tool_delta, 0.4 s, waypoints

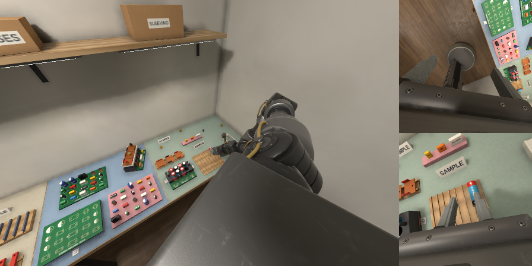R 101 726 591, -41 72 56, 88 14 46, 35. L -470 247 -84, 0 100 0, 14 0 99, 110. Base. Head -52 44. Camera 806, 0 69 72, 100 0 0

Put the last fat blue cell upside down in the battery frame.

R494516506495503481500
